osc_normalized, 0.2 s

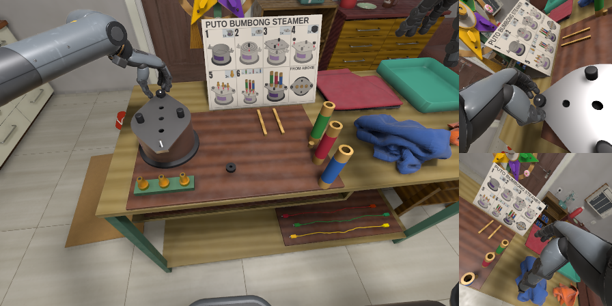R 494 -381 1162, 0 0 -100, 100 0 0, 96, tips 17 -13 122, 29 106 123, 6 107 125, -18 107 121. L 705 180 947, 0 1 -100, -68 74 1, 38, tips 17 -20 123, 26 -74 125, 6 -74 125, -15 -74 121. Camera 126 -4 1327, 64 -4 -77, -6 -100 0

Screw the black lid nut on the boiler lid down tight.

[-0.001, -0.001, 0.000, 0.000, 0.000, -0.001, -1.00, 0.000, 0.000, 0.000, 0.000, 0.000, 0.000, 0.000, 0.000, 0.000, 0.000, 0.000, 0.000, 0.002, -0.006, 0.000, -0.002, -0.007, 0.320, 0.20, 0.000, 0.000, 0.000, 0.000, 0.000, 0.000, 0.000, 0.000, 0.000, 0.000, 0.000, 0.000]
